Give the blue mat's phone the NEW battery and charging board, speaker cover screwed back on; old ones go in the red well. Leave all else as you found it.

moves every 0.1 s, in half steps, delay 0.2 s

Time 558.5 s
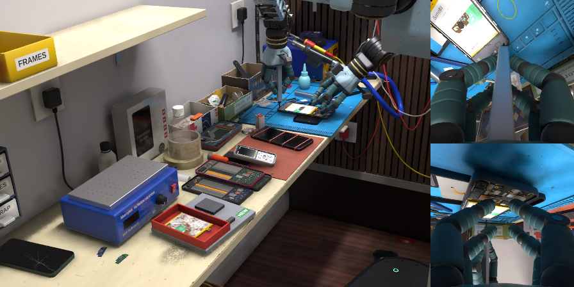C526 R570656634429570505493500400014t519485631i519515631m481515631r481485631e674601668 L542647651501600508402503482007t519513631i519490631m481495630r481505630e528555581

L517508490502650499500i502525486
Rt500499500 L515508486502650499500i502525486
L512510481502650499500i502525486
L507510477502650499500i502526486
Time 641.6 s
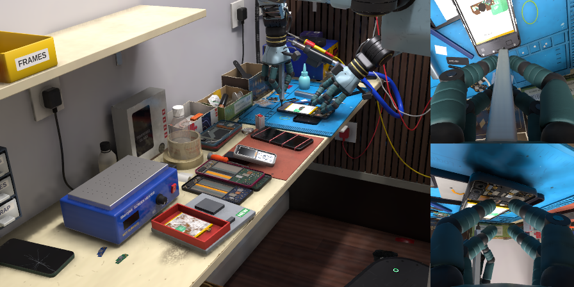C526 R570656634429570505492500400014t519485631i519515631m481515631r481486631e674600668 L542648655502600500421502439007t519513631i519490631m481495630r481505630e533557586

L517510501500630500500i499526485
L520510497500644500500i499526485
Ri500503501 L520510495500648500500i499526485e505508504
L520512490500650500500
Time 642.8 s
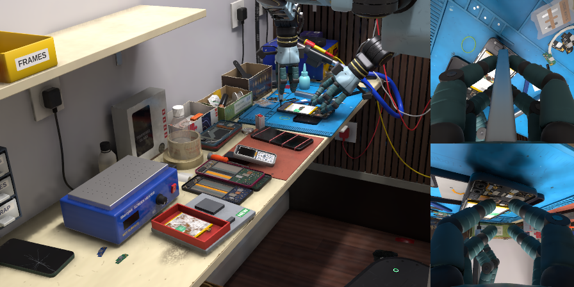C526 R570656634429570506492500400014t519485631i519515631m481515631r481486631e674601668 L548648649499600498504502600007t519513631i519490631m481495630r481505630e532560585

Rt501498500 L483508484500650500500e482500483
L481508488500650500500e486502488
L477508493499650498500e487504487
L476508496499650498500e487508487
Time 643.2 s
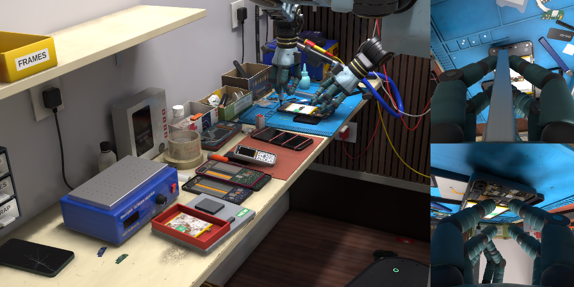C526 R570656634429570506492500400014t519485631i519515631m481515631r481486631e674601668 L546648646497600500577502564007t519513631i519490631m481495630r481505630e529560582

L477510500500650500500e490508487
L477510505500650500500
Ri500504502 L480508510500650500500
L482508513498650501500
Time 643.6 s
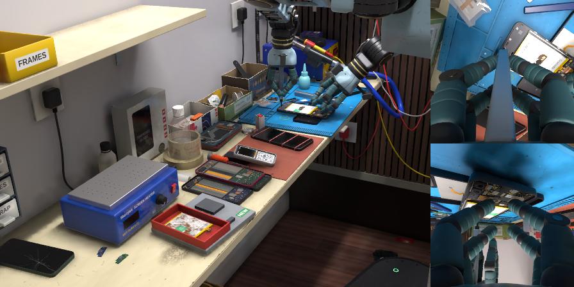C526 R570656634429570505493500400014t519485631i519515631m481515631r481486631e674601668 L542648646498600501599502484007t519513631i519490631m481495630r481505630e526560580

L484508517498650501500
L490508518498650501500
L493508516500636500500
Rt501499501 L498508513501614502500
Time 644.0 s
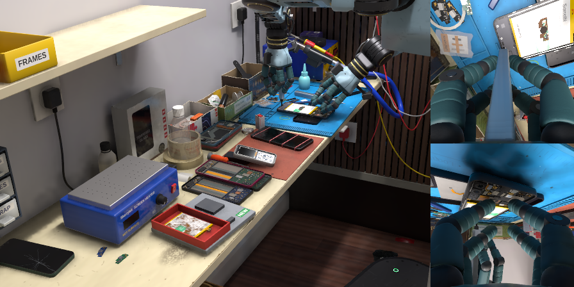C526 R570656634429570505493500400014t519485631i519515631m481515631r481486631e674600668 L540648649500600502554502416007t519513631i519490631m481495630r481505630e526562579

L500504507501580502500
L499498503498546501500
L499494498498508501500
L499490494498472501500
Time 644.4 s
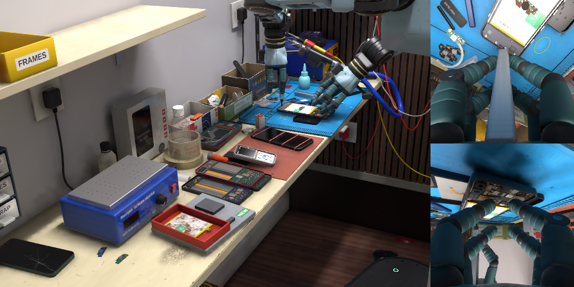C526 R570656634429570505493500400014t519485631i519515631m481515631r481486631e674600668 L539648652501600503496503400007t519513631i519490631m481495630r481505630e527564580

L500490488500432500500
L501494483500394500500
L506498480500368500500e495484499
L510500482500354500500e498482501
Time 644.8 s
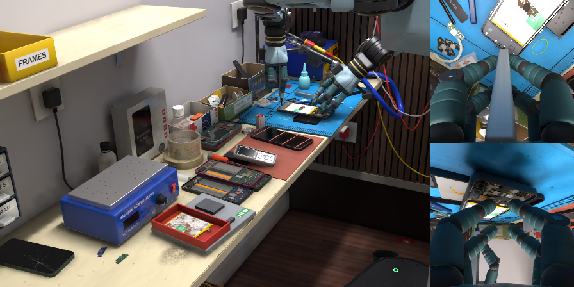C526 R570656634429570505493500400014t519485631i519515631m481515631r481486631e674600668 L539647651500600502515502401007t519513631i519490631m481495630r481505630e527563580

L516500483500348500500
Rt500499501 L518498487500346500500
Ri500504501 L520500490500346500500
L520500495500346500500
